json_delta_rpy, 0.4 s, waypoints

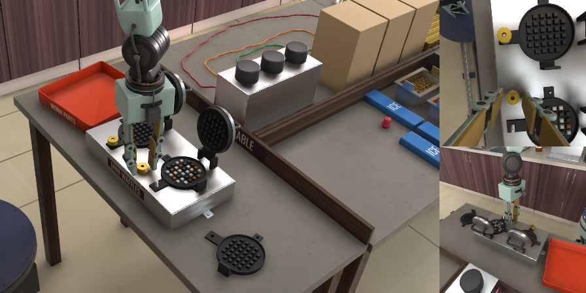R 592 230 33, 0 0 -100, 42 91 0, 42. Base. Camera 1351 -632 1045, -41 66 -63, 80 60 10

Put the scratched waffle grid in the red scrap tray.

{"arm": {"position": {"x": 11.2, "y": 3.7, "z": 32.2}, "rotation": {"roll": 0.0, "pitch": 0.0, "yaw": -9.3}, "grip": 0.14}, "base": {"forward": 0.0, "left": 0.1, "turn_left": 0.0}}
